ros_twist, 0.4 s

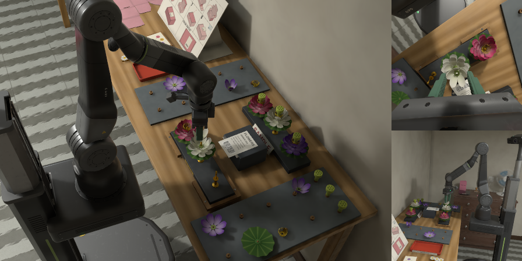R 397 -1 979, 0 1 -100, 35 94 1, 46. Base. Camera 65 -868 2060, 23 61 -76, 94 -34 0

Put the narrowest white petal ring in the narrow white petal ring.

twist: {linear: {x: 0.000, y: -0.008, z: -0.016}, angular: {x: -0.01, y: 0.01, z: -0.02}}
gripper: {position: 0.046}
cmd_vel: {linear: {x: 0.000, y: 0.000}, angular: {z: 0.000}}
